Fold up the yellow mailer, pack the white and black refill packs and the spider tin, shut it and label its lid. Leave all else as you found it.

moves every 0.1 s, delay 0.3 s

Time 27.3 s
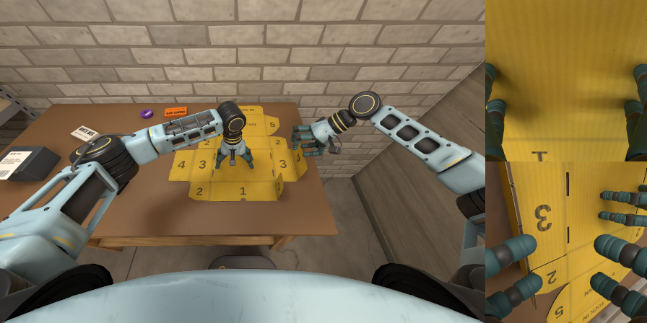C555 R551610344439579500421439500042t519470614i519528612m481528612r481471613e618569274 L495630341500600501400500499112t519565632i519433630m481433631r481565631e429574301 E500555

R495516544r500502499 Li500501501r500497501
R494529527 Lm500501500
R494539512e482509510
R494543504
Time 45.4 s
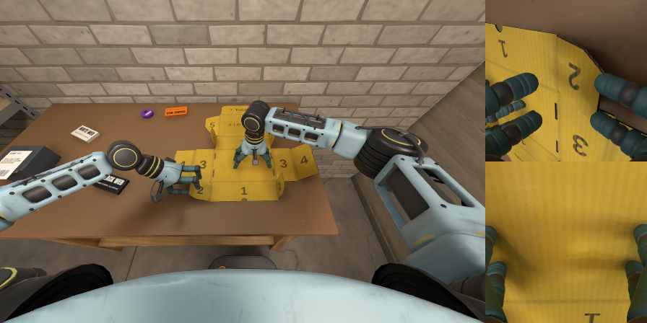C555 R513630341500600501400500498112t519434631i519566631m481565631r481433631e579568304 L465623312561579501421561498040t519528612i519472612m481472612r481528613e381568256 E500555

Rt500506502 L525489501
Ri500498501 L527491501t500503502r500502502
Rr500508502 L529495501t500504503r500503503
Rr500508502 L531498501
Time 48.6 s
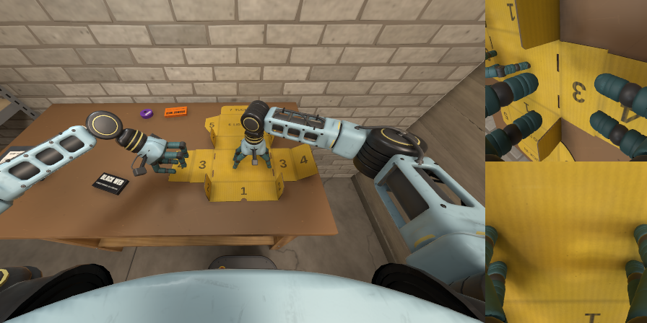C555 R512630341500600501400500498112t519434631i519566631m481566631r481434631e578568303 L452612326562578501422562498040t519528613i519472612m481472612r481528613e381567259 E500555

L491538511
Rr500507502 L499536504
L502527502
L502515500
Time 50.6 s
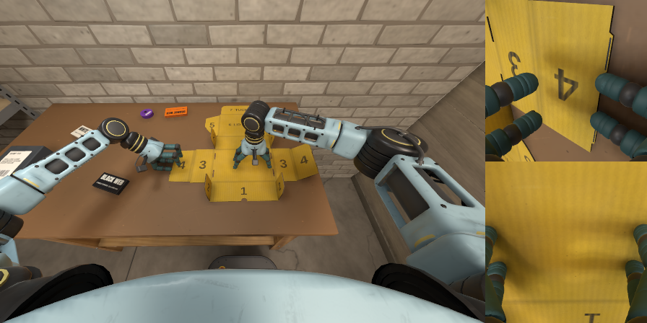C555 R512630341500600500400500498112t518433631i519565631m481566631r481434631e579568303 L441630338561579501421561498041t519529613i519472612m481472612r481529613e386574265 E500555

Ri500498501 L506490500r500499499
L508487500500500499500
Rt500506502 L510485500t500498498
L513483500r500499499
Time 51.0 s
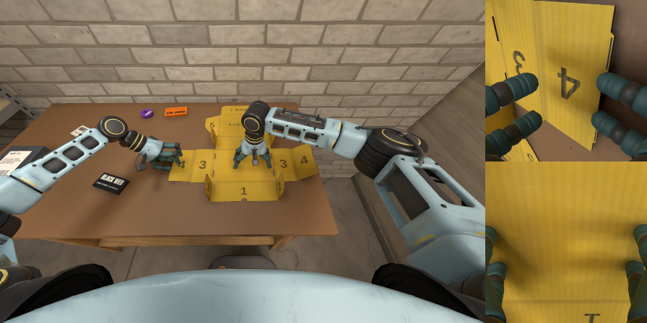C555 R512630341500600500400500498112t518433631i519565631m481566631r481433631e579568303 L441628338561579502421561498042t519530614i519472612m481472612r481530614e386574265 E500555

L515483500r500499499
Ri500498501 L518483500
L521483500
Rm500499501 L525485501
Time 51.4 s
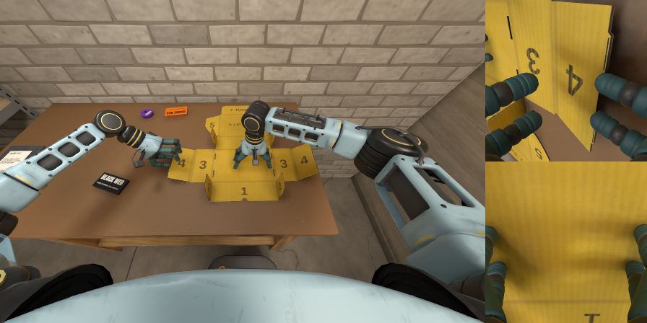C555 R513630341500600500400500498112t518434631i519566631m481566631r481433631e579568303 L443622338561579501421561498040t519528612i519472612m481472612r481528612e386572265 E500555

Ri500498501r500508503 L527487501
Rm500498502 L529490501t500501502r500502502
L529493501t500502502
L527497501t500503503r500504503
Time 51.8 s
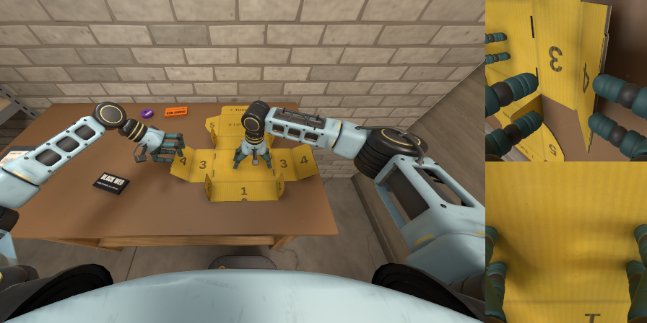C555 R513630341500600500400500498112t518434631i519566631m481566631r481434631e579568304 L448616338560580501420561498038t519526611i519472612m481472612r481526611e386571267 E500555

Rt501505502 L522498501t500504503
Rr500506502 L508493500r500506503
Rt501504502m500497501 L495488500t500505503r500506503
L491488500t500504503r500505503
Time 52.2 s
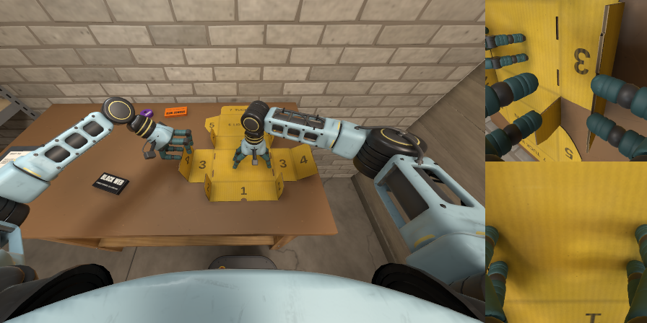C555 R512630341500600501400500498112t518435631i519567631m481567631r481435632e578568304 L456612339561579501421561498037t519525611i519472612m481472612r481525611e387572270 E500555

Rt500504502 Lt500501500r500501500
Rm500497501 Lt500499499r500499499
Ri500497502
Rt500504501m500496501 Lt500499499r500499499
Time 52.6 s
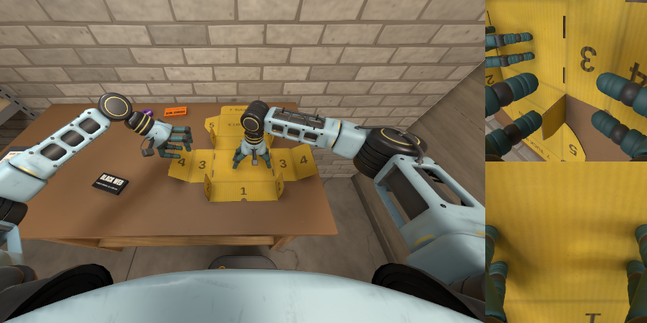C555 R512630341500600501400500498112t519434632i519567631m481567631r481435631e578568303 L455609338561579502421561498042t519530614i519472612m481472612r481530614e387572270 E500555

hold
Rr500505502
Ri500496501
L501500501
hold
Rr500506502
Ri500497501
hold
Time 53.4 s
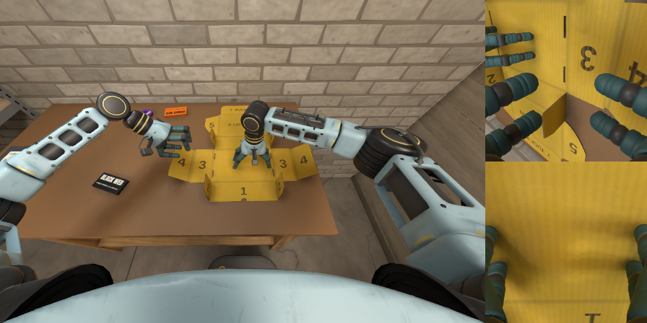C555 R512630341500600500400500498112t519434631i519566631m481566631r481434631e578568303 L455609338562579501421562498040t519528613i519472612m481472612r481528613e387571270 E500555

Rt500504501
hold
L490496500500500496500t500511512i500486515m500486515r500513515
L471489500500500488500t500523518i500473518m500473518r500527518e489491484
L456485500500500481500t500525515i500476515m500476515
L451486499501500478500i500484506m500484506r500516506
L460499499501500481500
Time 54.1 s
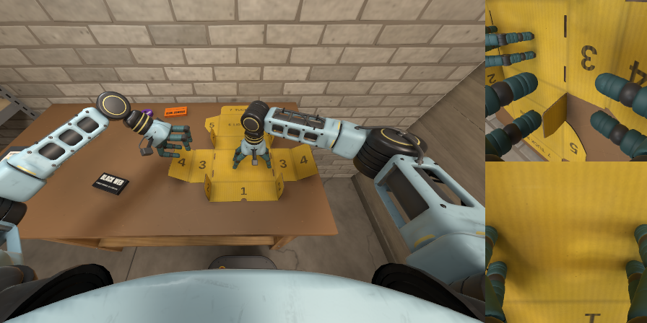C555 R512630341500600500400500498112t519434631i519566631m481566631r481434631e578568303 L454608339562578501422562498046t519531616i519469616m481469616r481531616e387571269 E500555

L475516500
Rt500504502r500506502 L490533500
L499544500
Rt500504502 L505540500
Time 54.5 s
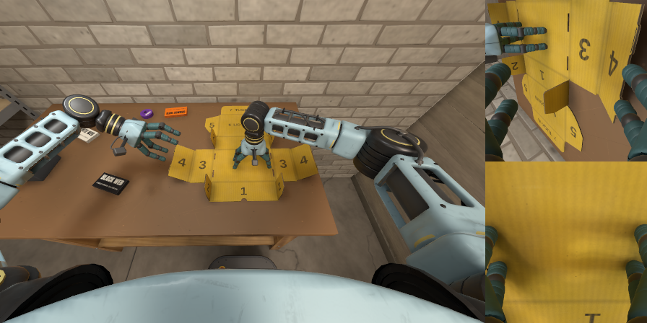C555 R512630341500600501400500498112t519434631i519566631m481566631r481434631e578568303 L440604338579562502438579499095t519556631i519445631m481445630r481555631e383569262 E500555

L510526500
L519511500
L529502500
L536500501
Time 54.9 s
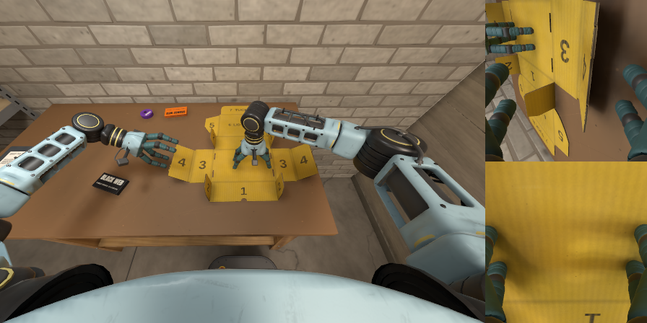C555 R512630341500600500400500498112t519434631i519566631m481566631r481434631e578568303 L438616338581558502442581499096t519556631i519444631m481444631r481556631e384573262 E500555

Rm500497502 L539499501
L532497501
L520494500e502499505
Ri500497501 L511486500e499494503
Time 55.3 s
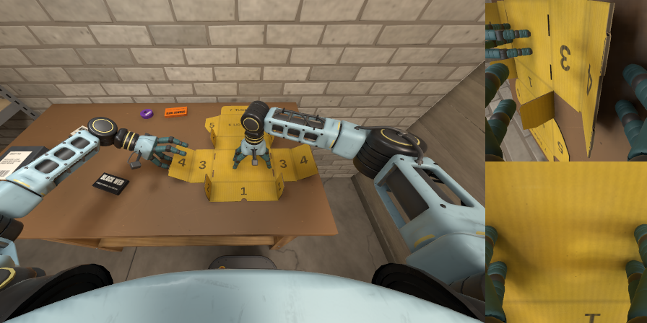C555 R512630341500600500400500498112t519434631i519566631m481566631r481434631e578568303 L446619339581559502441581499096t519556631i519444631m481444631r481556631e386576264 E500555

Rr500506502 L509476500
L512467500
Rm500497501 L518463500
L523464501r500499501
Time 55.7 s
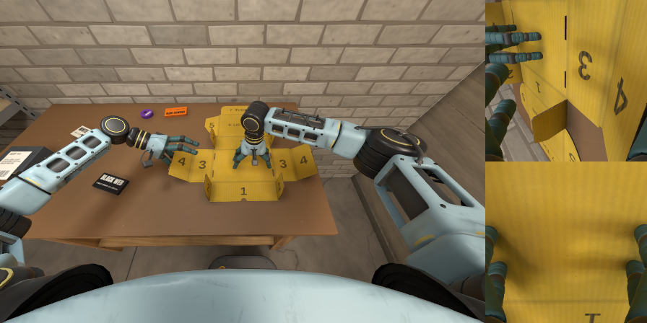C555 R512630341500600500400500498112t519434631i519566631m481566631r481434631e578568303 L454617339581559502441581499096t519556631i519444631m481444631r481556631e387576265 E500555

L528467501
L532471501
Rm500497501 L536476501t500498501
L537482501r500498501
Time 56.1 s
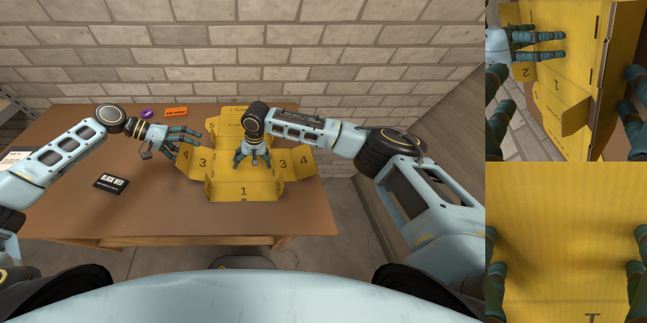C555 R512630341500600501400500498112t519434631i519566631m481566631r481434631e578568303 L459606339581559502441581499097t519557631i519444631m481444631r481557631e386574267 E500555

L536487500r500497501
L529492500r500497500
L519496500
L499503500e498498499
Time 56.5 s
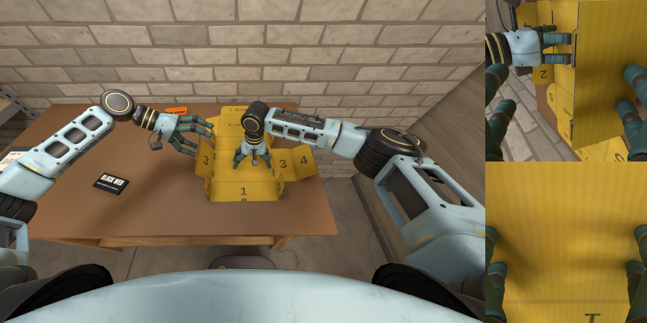C555 R512630341500600501400500498112t519434631i519566631m481566631r481434631e578568303 L471597339580559502441580498096t519557631i519444631m481444631r481557631e389574272 E500555

L474512500
L454519501
L443523504r500501500
L443523508
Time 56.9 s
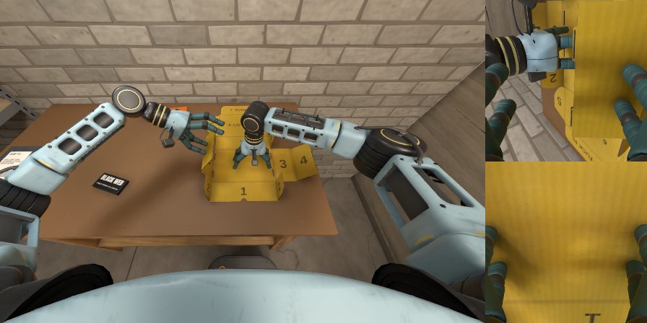C555 R512630341500600500400500498112t519434631i519566631m481566631r481434631e578568303 L478595339581559502441581499096t519556632i519444631m481444631r481555631e391574275 E500555

Rr500506503 L445521515500500501500
Rm500496501 L453512525500500505500t500501500r500501500
L464498538500500510500
Rt500505502i500497502 L481489548499500516500e526488544
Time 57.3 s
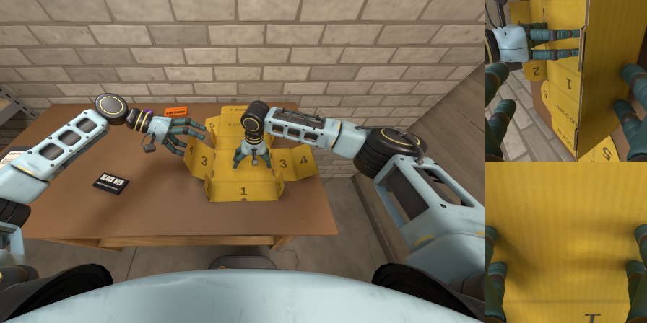C555 R512630341500600501400500498112t519434631i519566631m481566631r481434631e578568303 L461602340581559502441581499095t519555632i519444631m481444631r481555631e387573269 E500555

L501485554499500520500
Rm500497501 L518487555499500524500
L530488555500500526500
Ri500497501r500506502 L530491545501499523500
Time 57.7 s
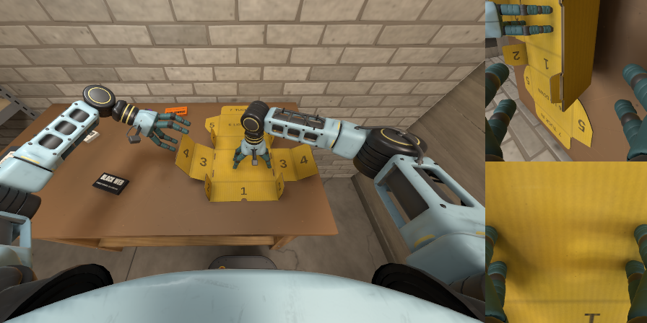C555 R512630341500600501400500498112t519434631i519566631m481566631r481434631e578568303 L447603351576565502435576499096t519556632i519444631m481444631r481556631e391572276 E500555

Rt500504501 L520494528501499515500
hold
Rr500506501
hold
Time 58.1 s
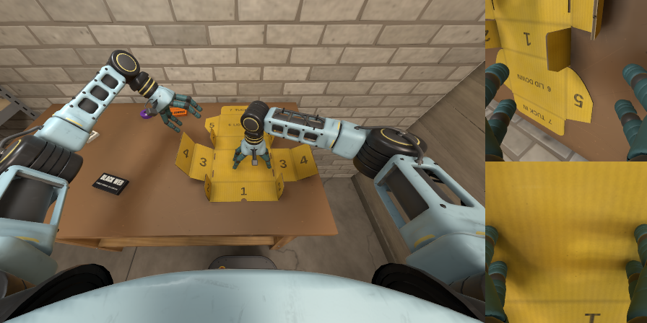C555 R512630341500600500400500498112t519434631i519566631m481566631r481434632e578568303 L453600369556583500417556498096t519556632i519444631m481444631r481556631e409564295 E500555

hold
Rm500497502 L501500500t500493500i500500502m500507501r500492500
Lt500481499m500520502r500480502
Rm500496502 Li500499502m500520502r500480502
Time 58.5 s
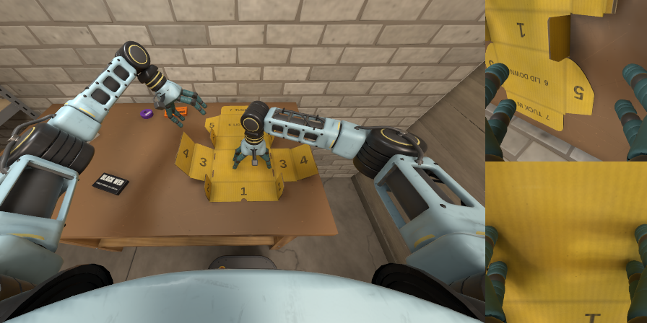C555 R512630341500600500400500498112t519434631i519566631m481566631r481434631e578568303 L455599372550586501414550498096t519556632i519444631m481444631r481556631e413562298 E500555

Li500496500m500520500r500480500
Li500494500m500517500r500482499
Rr500505503 Li500494499m500516499r500483498
Ri500496501 Li500494499m500514499r500485499
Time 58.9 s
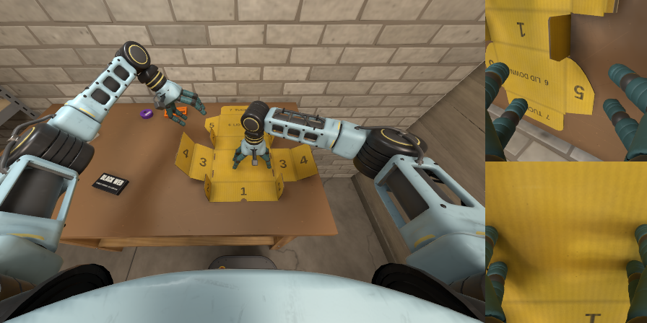C555 R512630341500600500400500498112t519434631i519566631m481567631r481434631e578568303 L455599372550587501414550498081t519541631i519443632m481458632r481541633e412562298 E500555

Lm500514499r500487499
Lm500513498r500487498
Lm500513498r500487498
Rt500503502r500506502 Lm500511498
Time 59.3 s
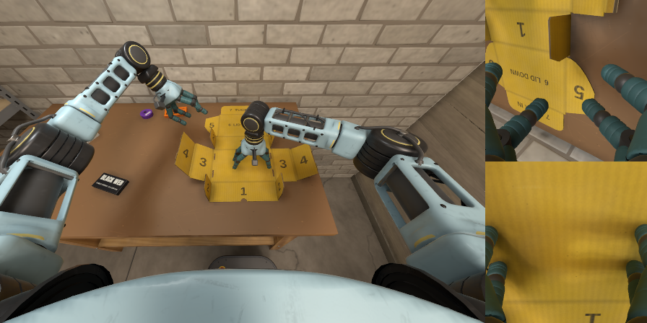C555 R512630341500600500400500498112t519434631i519566631m481566631r481434631e578568303 L455599372550587501414550498084t519537631i519437632m481477632r481521632e412562298 E500555

hold
hold
R501509499 L513504499500500510500r500498499
R501511499499499500500i500497502 L525509499500500521500m500502499
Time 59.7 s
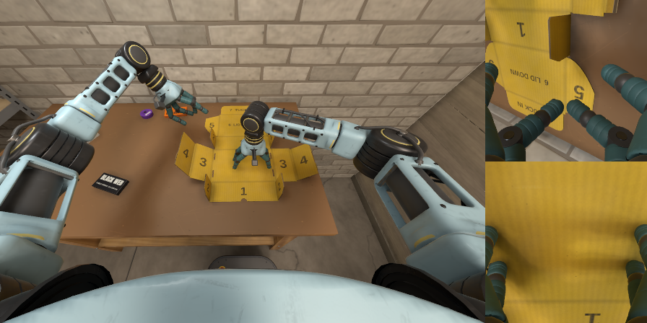C555 R512630341500600501400500498112t519434631i519566631m481566631r481434631e578568303 L455599372550586501414550498087t519537631i519434631m481492630r481507630e413562298 E500555

L535513499499500529500
Rr500506502 L537514499499500531500
Rt500504501 L535517501499500529500
L530520503500500526500
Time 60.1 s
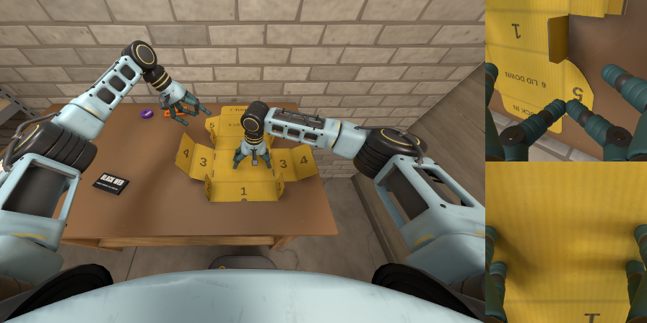C555 R512630341500600501400500498112t519433631i519566631m481566631r481434631e578568303 L459601372542591501409542498087t519537631i519434631m481493630r481507630e415561299 E500555

Rt500504501 L521528506501500518500
L511535509
L504539508
L500536504
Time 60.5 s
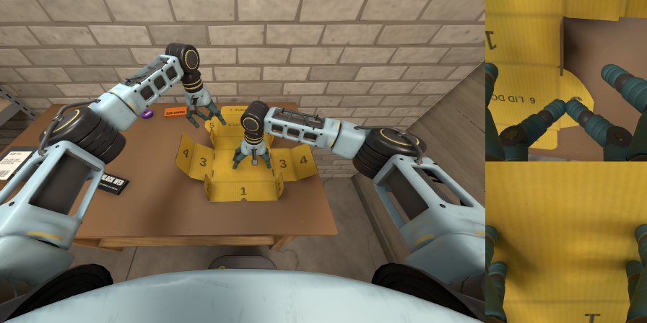C555 R512630341500600500400500498112t519434631i519567631m481566631r481434631e578568303 L469607373508600499400508498087t519537631i519434631m481493630r481507630e431558305 E500555

Ri500495501 L499525497
L500512492e487505498
L500503490
Rm500495502 L499498491
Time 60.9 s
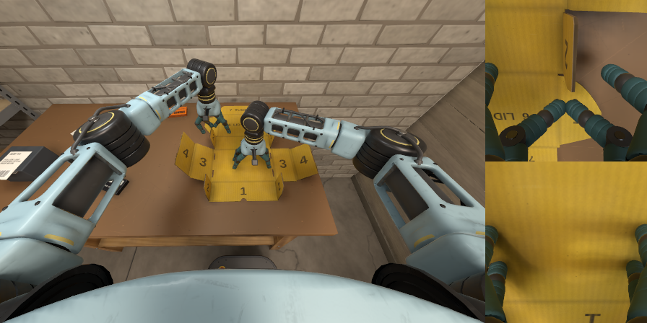C555 R512630341500600500400500498112t519434631i519567631m481566631r481434631e578568303 L472619375500600500400500498087t519537631i519434631m481493630r481507630e440562306 E500555

L500494491
L500491490m500503498r500496498
L500488487499500500500m500505498r500495498
Ri500495502 L500486484m500507497r500493497
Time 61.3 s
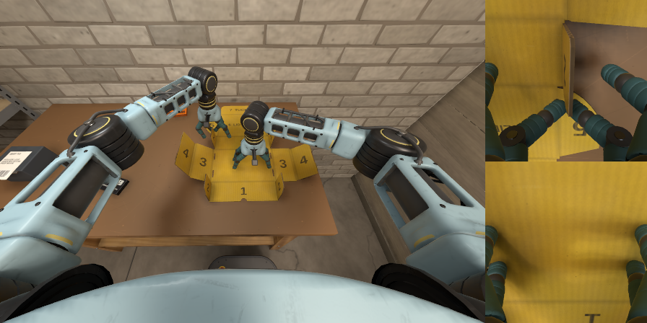C555 R512630341500600500400500498112t519434631i519566631m481566631r481434631e578568303 L472622372500600501400500498087t519537631i519434631m481493630r481507630e435563305 E500555

L501484480m500509497r500492496
Rr500506502 L502484477m500510496r500491495
Ri500495503 L503486473m500511495r500489494
L503489471
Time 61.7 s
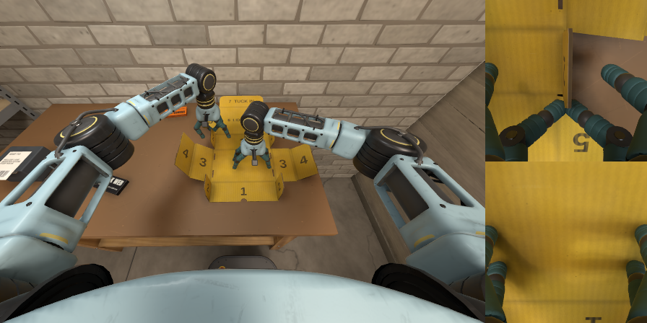C555 R512630341500600500400500498112t519434631i519566631m481566631r481434631e578568303 L472618368500600501400500498087t519537631i519434631m481494630r481506630e430562304 E500555

L503493469
L504497469
L504501469
Ri500495502r500506502 L504504471m500500499r500500501e486502494
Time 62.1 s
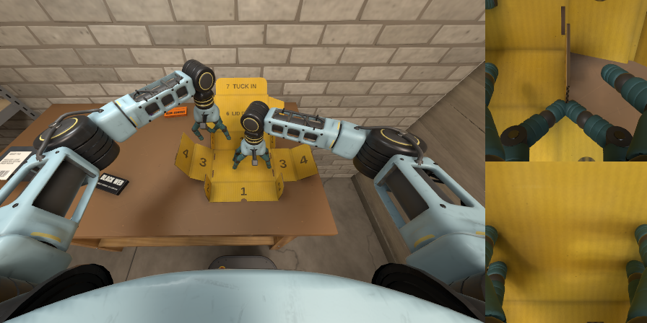C555 R512630341500600500400500498112t519434631i519566631m481566631r481434631e578568303 L473612360500600501400500498087t519537631i519434631m481495629r481505629e423562302 E500555

L503507474
L502508479
L501507486m500502500
Rt499504501 L501502491m500503500
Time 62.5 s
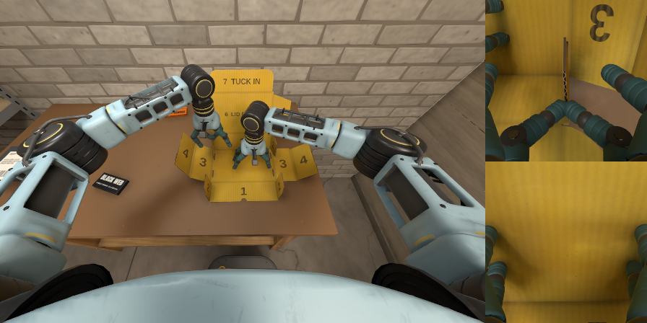C555 R512630341500600500400500498112t519434631i519566631m481566631r481434631e578568303 L474611350500600501400500498087t519537631i519434631m481495629r481505629e417563300 E500555

L500487488m500504500
Ri500494501 L500474478m500504499r500499500
Rt500503502m500495501 L499474464m500502499
L499485452m500500499
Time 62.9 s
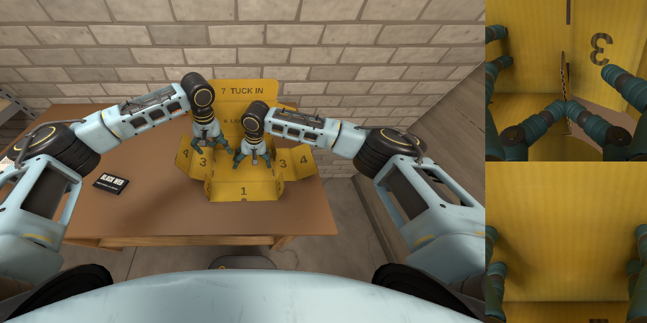C555 R512630341500600500400500498112t519434631i519566631m481566631r481434631e578568304 L475613345500600501400500498087t519537631i519434631m481494629r481505629e414563299 E500555

L499495443r500498499
Rm500495502 L499501439
Rt500505502i500495502r500507503 L499502437
L499503437r500498499e483502487
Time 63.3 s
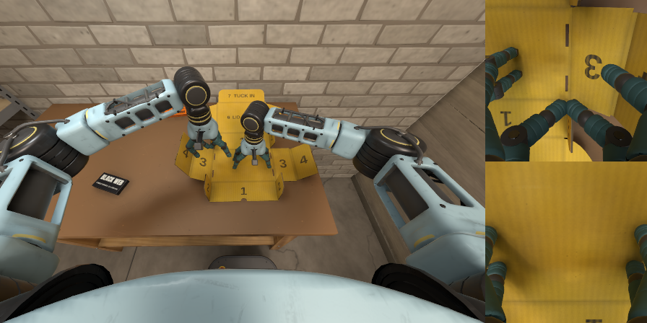C555 R512630341500600500400500498112t518433631i519566631m481566631r481434631e578568304 L475605334500600501400500498087t519537631i519434631m481494630r481506630e409562296 E500555

L499505438
L499509442
L499521455
Ri500495503 L500533469
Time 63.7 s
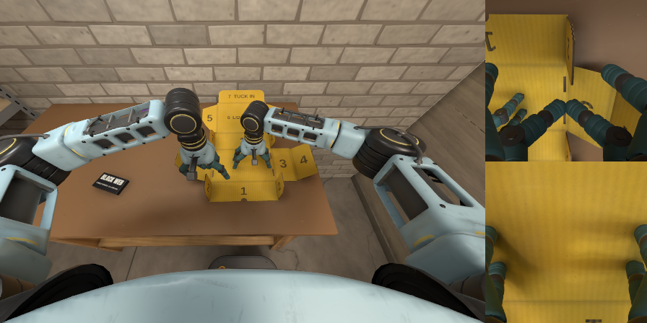C555 R512630341500600500400500498112t519433631i519566631m481566631r481433631e578568304 L475606313500600501400500498087t519537631i519434631m481493630r481507630e403563291 E500555

L501539484
Rm500495503 L501537493
L500525498
hold
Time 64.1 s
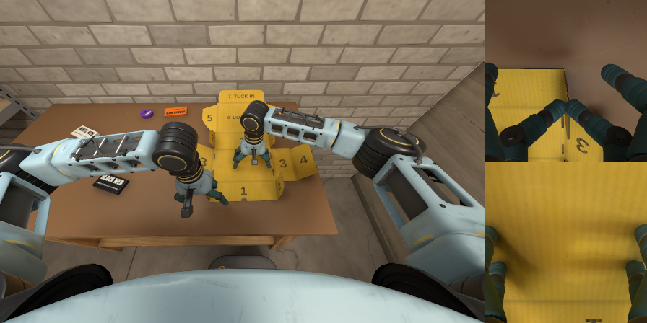C555 R512630341500600500400500498112t519434631i519566631m481566631r481434631e578568304 L474612296500600501400500498087t519537631i519434631m481493630r481507630e399566288 E500555

Rt500505501m500495502r500507503
hold
hold
L501500505
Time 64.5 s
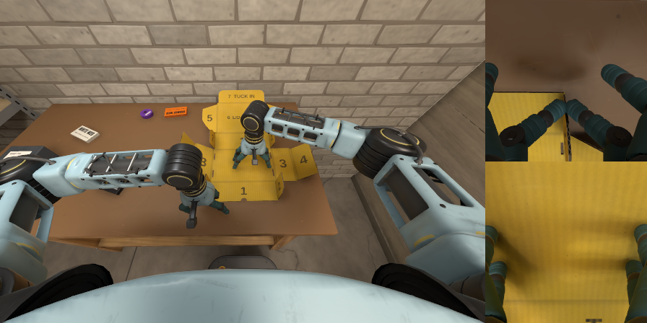C555 R512630341500600500400500498112t519434631i519566631m481566632r481434631e578568304 L474622294500600500400500498087t519537631i519434631m481493630r481507630e399571286 E500555

Ri500495501r500507502 L501500508
L501499510
Rm500495501 L501498509500500499500
L500494509
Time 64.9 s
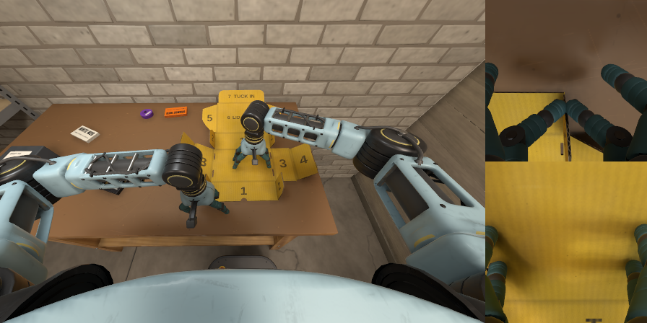C555 R512630341500600501400500498112t519434631i519566631m481566632r481434631e578568304 L474622295500600500400500498087t519537631i519434631m481493630r481507630e399571286 E500555

Rr500507502 L500491510500500498500
L500487513500499497500r500496498
L500485516500500497500m500503499r500495497
Rt499504502 L500484520500500496500m500505498r500493496
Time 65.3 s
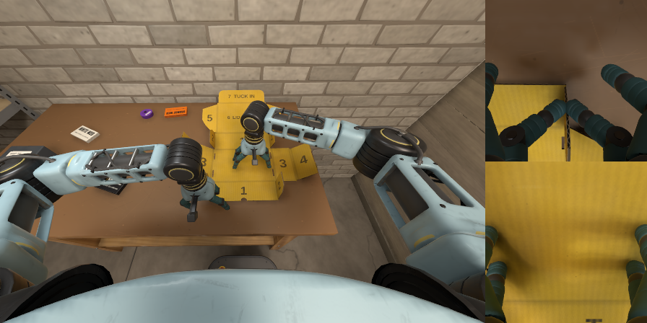C555 R512630341500600501400500498112t519434631i519566631m481566631r481434631e578568304 L474620298501600500400501498087t519537631i519434631m481494630r481507630e399570286 E500555

Ri500494503r500507503 L500484524500500496500m500506498r500492496
L500486527501500496500m500508497r500492496
L501488530501500496500m500510496r500492496
Rm500495502 L502492532501500496500m500511495r500491496
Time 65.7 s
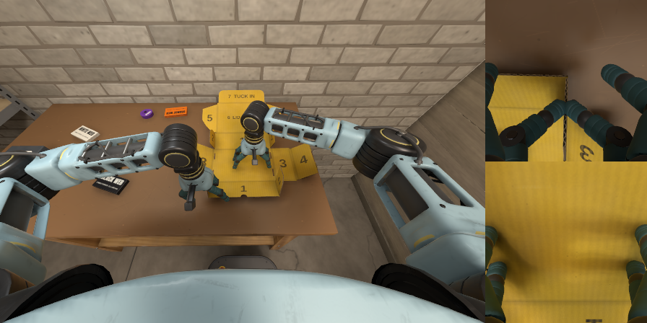C555 R512630342500600500400500498112t518434631i519566631m481566631r481434631e578568304 L474615303505600499400505498087t519537631i519434631m481493630r481505629e398568286 E500555

Rt500504502 L502496533500499495500
Rm500495503 L502501532500499495500
L502504531501500496500m500501499r500501501e503499503
Ri500494502 L501507527501500496500
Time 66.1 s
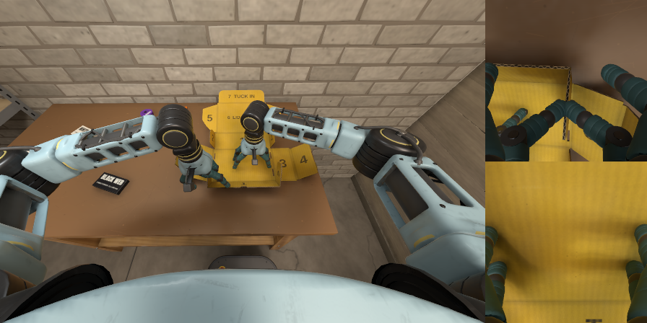C555 R512630342500600500400500498112t518434631i519566631m481566631r481434631e578568304 L475611312510600500400510498087t519537631i519434631m481495630r481504628e398566287 E500555

L501509523r500501502
L500510519500500497500m500502498r500501502
R501507499 L500510515500500498500m500503498
R500487499 L500508509
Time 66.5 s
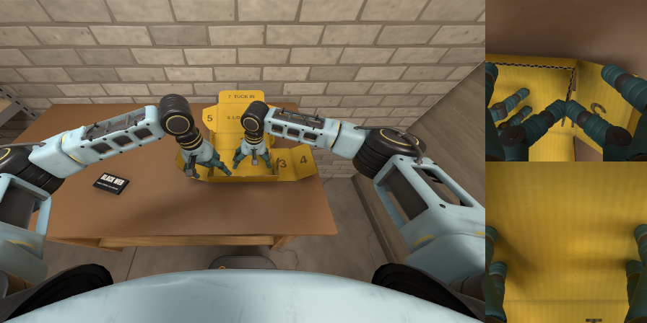C555 R512630341500600500400500498112t518434631i519566631m481566632r481434631e578568304 L475612322515599500401515497087t519537631i519434631m481495629r481505629e399566288 E500555

R500463499t500505501m500495501 L500506505m500504499
R499441499t501503501i500497501r500505502 Lm500504500r500500499
R503433497t500498499i500503499m500502499r500497499 L500503499500500500500
R518448497499499497500t500496498i500504498m500504498r500494497e511475501
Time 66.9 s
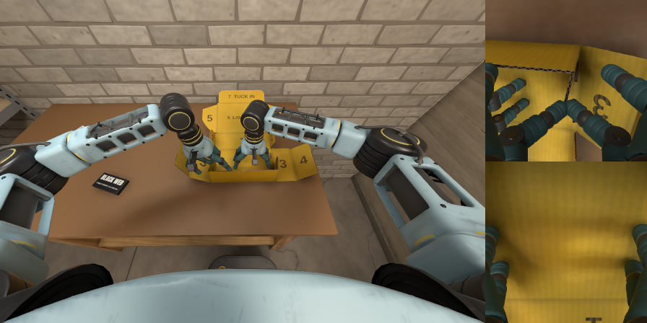C555 R512628341500600500400500498110t518436632i519563632m481564633r481438633e578568303 L475614326517599500402517497087t519537631i519434631m481496627r481506631e400567288 E500555

R537469498498499493500r500494498e519481497 L500504498
R553489499497500489500i500502499m500503499e525489493 Lm500496502r500496498
R559503499497500488500t500499500e528495490 Lm500493504
R545520498497500488500i500501500 Lm500490505r500495498
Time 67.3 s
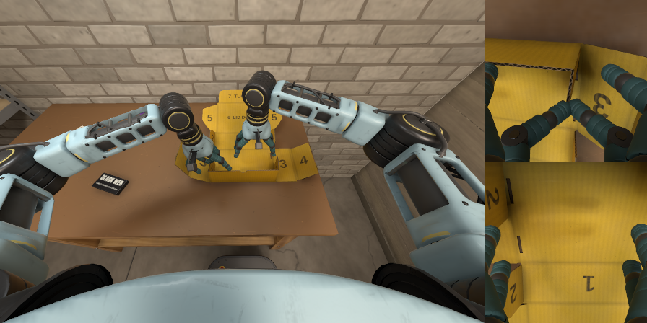C555 R515609340502600500400502497112t518435631i519564632m481564632r481436632e580560304 L475614326517598501402517497087t519537631i519434631m481498627r481509631e400567287 E500555

R525535498497499488500 Lm500490505
R509544499497499489500
R501545500497500491500 Lm500493504
R500537500 Lm500496504
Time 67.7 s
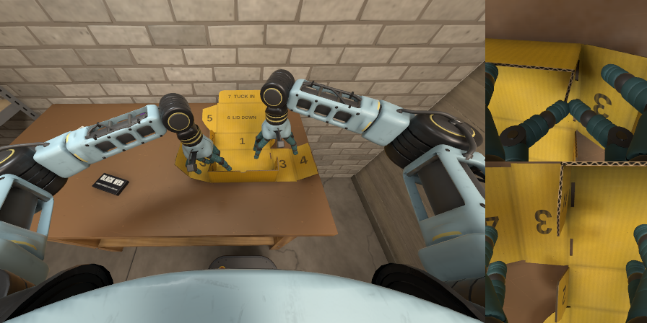C555 R532611340514599497401514497112t519434631i519566631m481566631r481434631e588558301 L475614326517598501402517497087t519537631i519434631m481495629r481509631e399567287 E500555

R500527500 Lm500498503
R501515499 Lm500500502
Lm500501502
R501508500 Lm500503500
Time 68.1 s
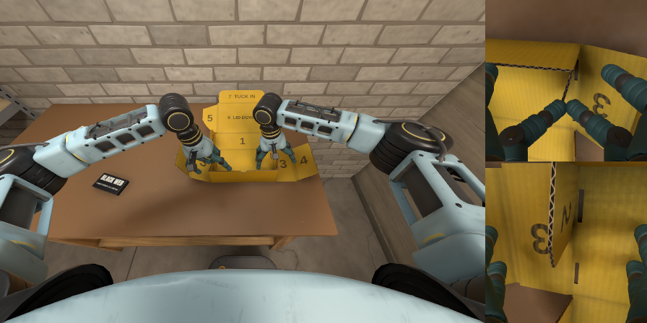C555 R533625340524597493403524496112t519434631i519566631m481566631r481434631e584563302 L475614326518598501402518498087t519537631i519434631m481494630r481507630e400567287 E500555

Lm500503500
Rm500498501 Lm500503499
R500507500499500496500 Lm500502498
Lm500501498
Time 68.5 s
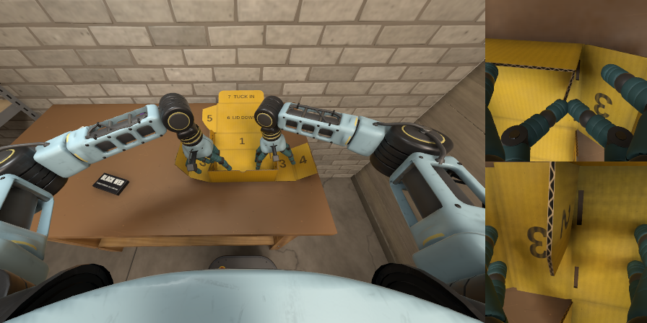C555 R533626341521598495402521496112t519434631i519566631m481567631r481434631e585565302 L475614327517598502402517497087t519537631i519434631m481496630r481508630e399567288 E500555

Lm500500498
Rt500509500i500498499
Rt500518503i500489503 Lm500499502
Rt500536504i500480505 Lm500500503
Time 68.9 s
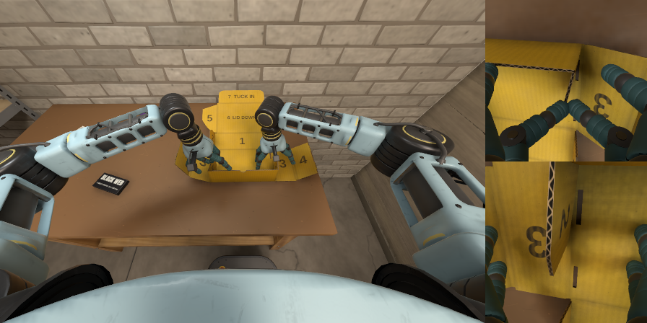C555 R533626341521598495402520496112t519434631i519566631m481566631r481434631e585565302 L475614327517598501402517497087t519537631i519434631m481496628r481509630e400567288 E500555

Rt500536501i500480505 Lm500503502
Rt500534497i500480503 Lm500504502
Rt500529494i500480502
Ri500480501 Lm500501502
